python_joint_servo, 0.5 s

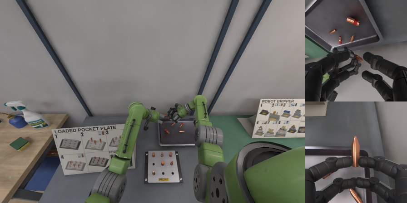R joints 30 18 59 8 85 -117 22, 590 -289 100, 21 69 -69, 97 -24 6, 6, tips 19 -11 131, 18 11 131, -18 5 130, -18 -6 130. L joints -32 5 50 64 52 -102 -68, 537 -190 190, 27 -58 -77, 75 63 -21, 22, tips 18 19 147, 18 -19 147, -18 -18 146, -18 18 146. Torso joints 777. Base. Camera 114 -25 769, 70 -19 -68, -27 -96 0
right.servo_j([0.526, 0.320, 1.022, 0.133, 1.477, -2.049, 0.377])
right.gripper.move(0.006)
right.move_thumb(0.019, -0.011, 0.131)
right.move_index(0.018, 0.011, 0.131)
right.move_middle(-0.018, 0.005, 0.130)
right.move_ring(-0.018, -0.006, 0.130)
left.servo_j([-0.555, 0.081, 0.873, 1.124, 0.916, -1.784, -1.185])
left.gripper.move(0.022)
left.move_thumb(0.018, 0.019, 0.147)
left.move_index(0.018, -0.019, 0.147)
left.move_middle(-0.018, -0.018, 0.146)
left.move_ring(-0.018, 0.018, 0.146)
torso.move(0.777)
base.move(0.000, 0.000, 0.000)

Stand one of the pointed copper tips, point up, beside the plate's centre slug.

right.servo_j([0.481, 0.336, 1.047, 0.071, 1.485, -2.013, 0.541])
right.gripper.move(0.000)
right.move_thumb(0.018, -0.004, 0.127)
right.move_index(0.019, 0.001, 0.126)
right.move_middle(-0.018, -0.003, 0.125)
right.move_ring(-0.018, 0.003, 0.125)
left.servo_j([-0.534, 0.449, 0.652, 0.829, 0.921, -1.607, -1.369])
